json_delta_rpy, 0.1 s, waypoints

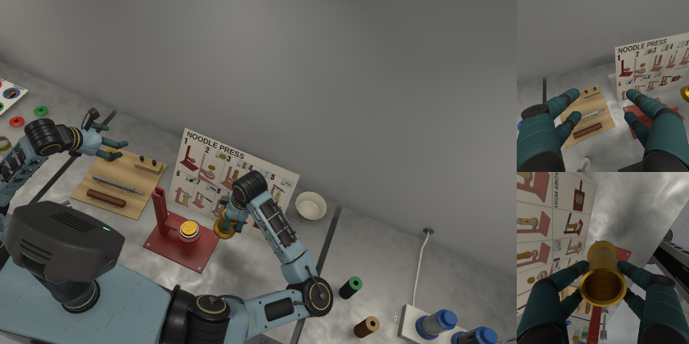R 425 -213 259, 8 16 -98, -99 -11 -10, 35, tips 19 -25 130, 19 26 131, -19 26 130, -19 -26 130. L 501 168 380, 63 -30 -71, -43 -90 -1, 62, tips 19 39 131, 19 -39 131, -19 -40 131, -19 40 131. Base. Camera -96 -274 1281, 57 1 -82, 21 -97 13

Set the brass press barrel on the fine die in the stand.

{"right": {"position": {"x": -10.6, "y": 92.9, "z": 16.8}, "rotation": {"roll": -0.9, "pitch": -2.2, "yaw": 23.9}, "grip": 0.19, "thumb": {"thumb_x": -0.8, "thumb_y": 25.8, "thumb_z": -10.9}, "index": {"index_x": 2.0, "index_y": -41.0, "index_z": -22.0}, "middle": {"middle_x": 2.0, "middle_y": -41.0, "middle_z": -22.0}, "ring": {"ring_x": 2.0, "ring_y": 41.0, "ring_z": -22.0}}, "left": {"position": {"x": -0.3, "y": 0.5, "z": 0.1}, "rotation": {"roll": 0.0, "pitch": 0.3, "yaw": 0.0}, "grip": 0.55, "thumb": {"thumb_x": 0.0, "thumb_y": 0.1, "thumb_z": 0.0}, "index": {"index_x": 0.0, "index_y": 0.2, "index_z": 0.0}, "middle": {"middle_x": 0.0, "middle_y": -0.3, "middle_z": 0.0}, "ring": {"ring_x": 0.0, "ring_y": 0.6, "ring_z": -0.3}}, "base": {"forward": 0.3, "left": -0.2, "turn_left": 0.0}}
